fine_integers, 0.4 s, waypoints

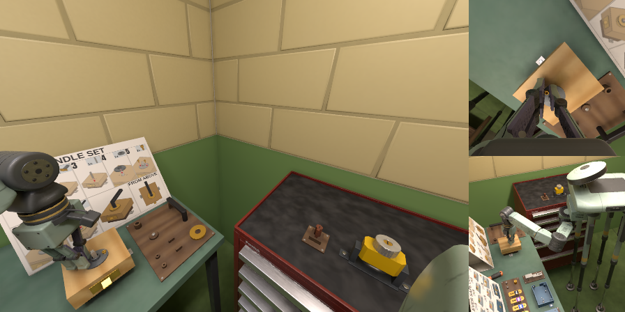R 637 120 92, 0 0 -100, 86 -51 0, 8. Base. Camera 232 -52 475, 75 -51 -42, -57 -82 0
63675,11962,9176,27257,15566,-49,793,0,0,0

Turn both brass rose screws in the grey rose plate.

63683,11966,9176,27246,15590,-55,2293,0,-2,0
